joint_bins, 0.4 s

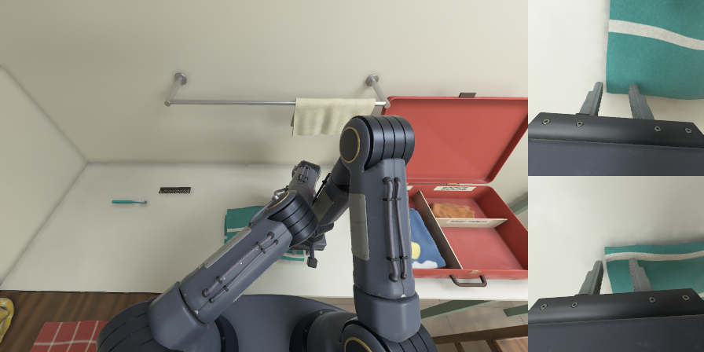R joints -18 56 -17 124 -17 4 25, 349 -134 38, 0 8 -100, 0 100 8, 38. L joints -50 97 -49 48 37 62 23, 533 -130 39, 0 9 -100, 0 100 9, 39. Torso joints 592. Base. Head 0 50. Camera 50 -1 821, 64 0 -77, 0 -100 0

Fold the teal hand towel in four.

131 138 129 124 128 121 127 89 130 131 136 129 121 120 131 90 128 128 128 128 128 128
